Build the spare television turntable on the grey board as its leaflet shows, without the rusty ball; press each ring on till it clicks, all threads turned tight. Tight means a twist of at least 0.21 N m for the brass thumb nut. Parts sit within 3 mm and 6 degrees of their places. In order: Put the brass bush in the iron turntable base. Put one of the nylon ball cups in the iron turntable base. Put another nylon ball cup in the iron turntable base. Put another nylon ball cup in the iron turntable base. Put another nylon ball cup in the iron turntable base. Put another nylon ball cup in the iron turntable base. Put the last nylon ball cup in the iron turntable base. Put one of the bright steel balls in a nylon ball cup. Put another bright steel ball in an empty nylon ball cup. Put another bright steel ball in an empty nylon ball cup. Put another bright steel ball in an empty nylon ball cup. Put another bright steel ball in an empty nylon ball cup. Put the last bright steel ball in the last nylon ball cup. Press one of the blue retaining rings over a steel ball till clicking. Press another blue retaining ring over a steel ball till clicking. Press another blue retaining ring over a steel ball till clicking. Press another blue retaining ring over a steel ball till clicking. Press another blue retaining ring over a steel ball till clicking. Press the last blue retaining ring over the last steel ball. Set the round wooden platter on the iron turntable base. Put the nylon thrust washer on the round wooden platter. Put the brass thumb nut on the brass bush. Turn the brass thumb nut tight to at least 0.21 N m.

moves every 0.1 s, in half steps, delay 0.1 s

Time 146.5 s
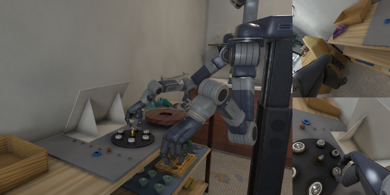C512 R483596535500600500400500503026t515527624i524567625m507567625r490540565l478540558e567550590 L522579401500600501593499537026t514474625i523433626m507433626r491460566l479461559e594574447

R516458583506484500500l501499502e527492563
R521474617506480500500t500499500i500501500l501500501e548500577
R522488627506478500500e558502576
R522496627508476499500t500499500i500501500m499501500e560502569
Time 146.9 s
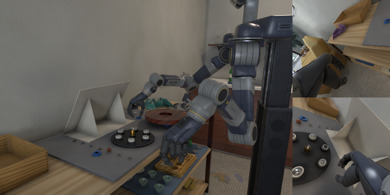C512 R487589558499600505401500489027t515526624i524568625m507568625r490541566l479539559e576548605 L522579401500600501593499537026t514474625i523433626m507433626r491460566l479461559e594574447

R522498625507476502500e560498562
R522500625507478502500t500499500i500501500m500501500e560492556
R521498628509478501500
R519500629509478501500t501499500i500501500m500501500
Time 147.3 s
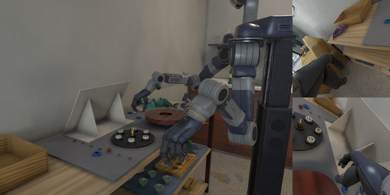C512 R491589586497599510404500472029t514525624i524569625m506569626r490541566l479540559e589547618 L522579401500600501593499537026t514474625i523433626m507433626r491460566l479461559e594574447

R514500628507478502500
R507498626507478502500t500499500i500501500
R497498627507480502500t500499500e506470525
R478500614505484503500e480466515
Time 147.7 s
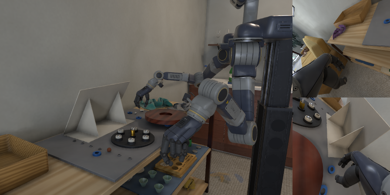C512 R493589610494599514409500459031t515524624i524570625m506570626r490541566l479540559e595545623 L522579401500600501593499537026t514474625i523433626m507433626r491460566l479461559e594574447

R452504591503490503500e447466498
R444518560503494501500
R453536536
R470544518
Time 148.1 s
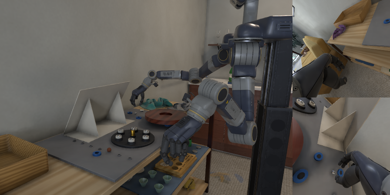C512 R481593629492599515412500453031t515524624i524570625m506570626r490541566l479540559e583537622 L522579401500600500593499537026t514474625i523433626m507433626r491460566l479461559e594574447

R489542506
R500530500
R502514499
hold
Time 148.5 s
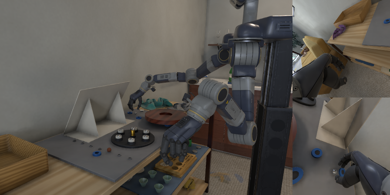C512 R480600630492599515412500453031t515524624i524570625m506570626r490541566l479540559e579538618 L522579401500600500593499537026t514474625i523433626m507433626r491460566l479461559e594574447

hold
hold
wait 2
R503498497
hold
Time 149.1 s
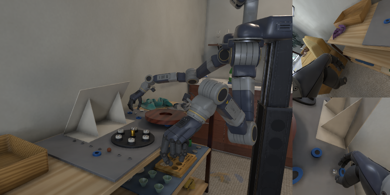C512 R480600630492598515412500453031t515524624i524570625m506570626r490541566l479540559e579538618 L522579401500600501593499537026t514474625i523433626m507433626r491460566l479461559e594574447

hold
R502498499
hold
R502500499
R504516501
R506530500t500504500i500496500m500495500
R506534498t500510500i500490500
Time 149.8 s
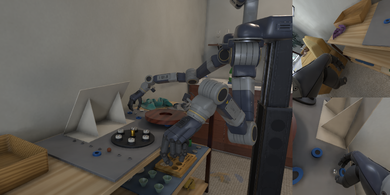C512 R480602630492598515412500453031t515524624i524570625m506570626r490541566l479540559e579540617 L522579401500600501593499537026t514474625i523433626m507433626r491460566l479461559e594574447

R504528499t500504500i500496500m500494500
R504516499t500504500i500495500m500494500
Rt500499500i500499500m500499500
Rt500504499i500497500m500499499l500500499
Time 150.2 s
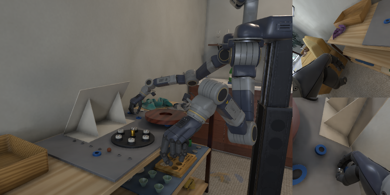C512 R480607630491598515412500453017t515530624i524563625m506562626r490541566l479540559e578541616 L522579401500600501593499537026t514474625i523433626m507433626r491460566l479461559e594574447

Rt501509498i499495499m500496498r500500497l500500497
Rt501511497i499494498m500495498
Ri499493498m500495498r500500497l501500497
R504496501r500500497
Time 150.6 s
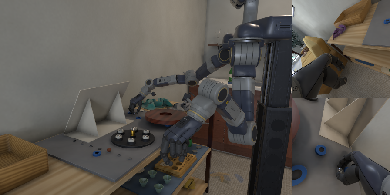C512 R480607630491598515412500453014t515533624i523562625m506562625r490540563l479540557e579541616 L522579401500600501593499537026t514474625i523433626m507433626r491460566l479461559e594574447

R504468501m500495498l500500498
R507438496t500507498i499495498m500496498r500500497l500500498e519484527
R528422482t500506499i499496499m500497499l500500498e547490540
R555422467r499501497l500501498e568502541
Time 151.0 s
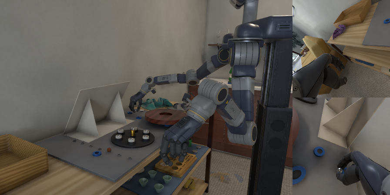C512 R481599629492598516412500453013t515533624i523561625m506561625r491540560l479540554e585539621 L522579401501600501593499537026t514474625i523433626m507433626r491460566l479461559e594574447

R573440447i500496499l500501498e577516530
R584470422497500499500t501508498e580530514
R563492397495500497500t501510497i499495499m500496499r500501499l500501499e552532498
R526498378495498497500r500501499l500501499e508522487
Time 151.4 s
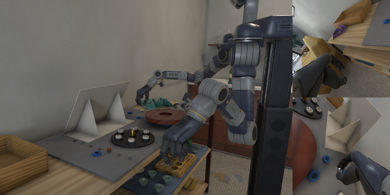C512 R497588616491599515412499453014t515533624i524561625m506561625r490541557l478541552e601545625 L522579401500600500593499537026t514474625i523433626m507433626r491460566l479461559e594574447

R491500368494498496500t501511497i499493498m500494498r500501499e468512479
R470500369494500496500t501510497r500501499e441502473
R460498370492500496500t500508498i499495498m500496498r500501499e428496467
R453498374492500496500t500506499i499496499m499497499r500501500e419492459
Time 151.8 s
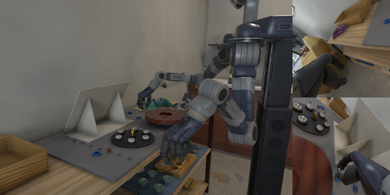C512 R494589587494599511412500453013t515533624i524560625m507561625r490542556l478542551e590546619 L522579401501600500593499537026t514474625i523433626m507433626r491460566l479461559e594574447

R450498378492500496500i499497499r500500501l501500501e415488452
R446498379493500498500t501507498e416484443
R445498381493500498500e418480434
R445496381493500498500t501506498m500498499r500500501l500499501e421476425
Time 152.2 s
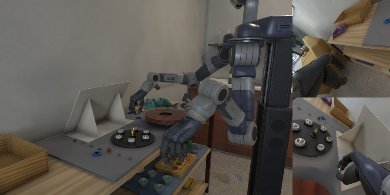C512 R482589560498600506412501453014t515532624i524561626m506561625r490542557l479542552e571542607 L522579401500600500593499537026t514474625i523433626m507433626r491460566l479461559e594574447

R448500385e427474419
R451506394496500499500
R456514411494500500500t501508498i499495499m500496499
R466522429494500500500t501510497i499494498r500500499l500501499
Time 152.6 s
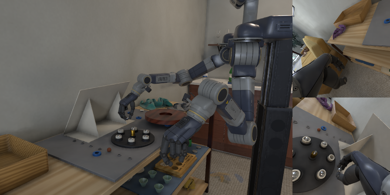C512 R472589538500600503412501453014t515532624i524561625m506561625r490542558l478541553e560538593 L522579401500600500593499537026t514474625i523433626m507433626r491460566l479461559e594574447

R478530452
R488532477r500501498
R496522493t501509498l500500499
R500510500t501507498i500496499
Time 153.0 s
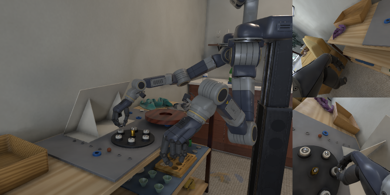C512 R466596526501600500412501452013t515533624i524560625m506561625r490543557l478542552e555537580 L522579401500600501593499537026t514474625i523433626m507433626r491460566l479461559e594574447

Rt500506499m500498499r500500501l501500501
Ri500497499r500499502
Rt500505498i499497499l501499502
Rt501505498r500499502
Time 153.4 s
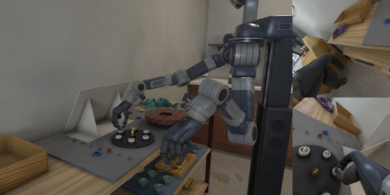C512 R466597526500600500412500453013t515532624i524560625m506561625r490543557l478542552e555537579 L522579401500600501593499537026t514474625i523433626m507433626r491460566l479461559e594574447

Rt501505499l500499502
R504498505t501506499
Rt501508498i499496499m500497499l500501500
Rr499500499l500501499
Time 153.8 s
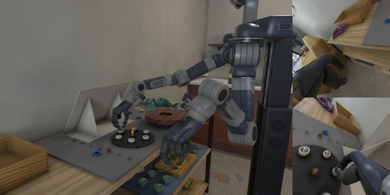C512 R466597526500600500412500453014t515532624i524560625m506561625r490542559l478540554e555537579 L522579401500600501593499537026t514474625i523433626m507433626r491460566l479461559e594574447

hold
Rt501506498
R504500501
R504506499t501505499i500496499
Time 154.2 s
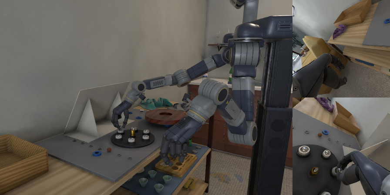C512 R466597526500600500412500453013t515532624i524561626m506561625r490542558l478541553e555537579 L522579401500600501593499537026t514474625i523433626m507433626r491460566l479461559e594574447

R501510497t501506499
R502506499t501507498i499496499
hold
Rt500506498i499497499
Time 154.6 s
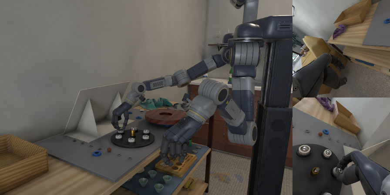C512 R466599526500600500412500453013t515532624i524560626m506561625r490542558l478541553e555537578 L522579401500600501593499537026t514474625i523433626m507433626r491460566l479461559e594574447

Rm500498499
Rt500504499i500498499
Rt500501500i500499500m500499500
Rt500499500i500501500m500501500
